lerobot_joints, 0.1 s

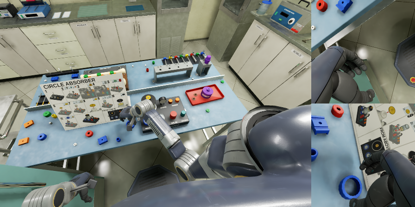R joints -46 14 25 84 13 -64 -32, 454 33 59, 0 0 -100, 66 75 0, 61, tips 15 9 124, 24 85 125, 7 85 125, -10 40 66, -22 40 59. L joints -26 -51 26 133 19 -76 7, 157 253 93, -47 0 -88, -88 0 47, 40, tips 15 -19 124, 21 -75 125, 4 -74 126, -12 -75 122, -27 -77 109. Torso joints 739. Base. Head -18 56. Camera 99 -21 738, 53 -17 -83, -31 -95 0
{"right_j1.pos": -45.7, "right_j2.pos": 13.9, "right_j3.pos": 25.0, "right_j4.pos": 83.8, "right_j5.pos": 12.7, "right_j6.pos": -64.1, "right_j7.pos": -31.5, "right_grip.pos": 64, "right_thumb_x.pos": 15.1, "right_thumb_y.pos": 8.9, "right_thumb_z.pos": 124.3, "right_index_x.pos": 23.9, "right_index_y.pos": 84.9, "right_index_z.pos": 125.2, "right_middle_x.pos": 6.5, "right_middle_y.pos": 85.0, "right_middle_z.pos": 125.1, "right_ring_x.pos": -9.9, "right_ring_y.pos": 40.0, "right_ring_z.pos": 65.8, "right_little_x.pos": -21.7, "right_little_y.pos": 39.5, "right_little_z.pos": 59.1, "left_j1.pos": -25.7, "left_j2.pos": -51.4, "left_j3.pos": 26.5, "left_j4.pos": 133.2, "left_j5.pos": 19.3, "left_j6.pos": -76.1, "left_j7.pos": 6.9, "left_grip.pos": 42, "left_thumb_x.pos": 15.1, "left_thumb_y.pos": -19.4, "left_thumb_z.pos": 124.5, "left_index_x.pos": 20.9, "left_index_y.pos": -74.5, "left_index_z.pos": 125.4, "left_middle_x.pos": 4.2, "left_middle_y.pos": -74.0, "left_middle_z.pos": 125.5, "left_ring_x.pos": -12.4, "left_ring_y.pos": -75.1, "left_ring_z.pos": 121.7, "left_little_x.pos": -27.5, "left_little_y.pos": -77.3, "left_little_z.pos": 109.1, "t1.pos": 739.0, "forward.pos": 0.0, "left.pos": 0.0, "turn_left.pos": 0.0, "pan.pos": -18.3, "tilt.pos": 56.3}

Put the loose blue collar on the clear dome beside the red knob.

{"right_j1.pos": -45.2, "right_j2.pos": 13.8, "right_j3.pos": 25.0, "right_j4.pos": 82.9, "right_j5.pos": 13.8, "right_j6.pos": -63.3, "right_j7.pos": -33.3, "right_grip.pos": 63, "right_thumb_x.pos": 15.3, "right_thumb_y.pos": 8.3, "right_thumb_z.pos": 123.9, "right_index_x.pos": 23.8, "right_index_y.pos": 85.2, "right_index_z.pos": 124.9, "right_middle_x.pos": 6.5, "right_middle_y.pos": 85.1, "right_middle_z.pos": 125.2, "right_ring_x.pos": -10.0, "right_ring_y.pos": 40.0, "right_ring_z.pos": 65.9, "right_little_x.pos": -21.5, "right_little_y.pos": 39.5, "right_little_z.pos": 59.1, "left_j1.pos": -25.7, "left_j2.pos": -51.4, "left_j3.pos": 26.5, "left_j4.pos": 133.1, "left_j5.pos": 19.3, "left_j6.pos": -76.1, "left_j7.pos": 6.9, "left_grip.pos": 42, "left_thumb_x.pos": 15.3, "left_thumb_y.pos": -18.8, "left_thumb_z.pos": 124.6, "left_index_x.pos": 20.9, "left_index_y.pos": -73.9, "left_index_z.pos": 125.9, "left_middle_x.pos": 4.1, "left_middle_y.pos": -74.0, "left_middle_z.pos": 125.6, "left_ring_x.pos": -12.4, "left_ring_y.pos": -75.1, "left_ring_z.pos": 121.7, "left_little_x.pos": -27.4, "left_little_y.pos": -77.2, "left_little_z.pos": 109.1, "t1.pos": 739.0, "forward.pos": -0.1, "left.pos": 0.0, "turn_left.pos": 0.0, "pan.pos": -18.3, "tilt.pos": 56.3}
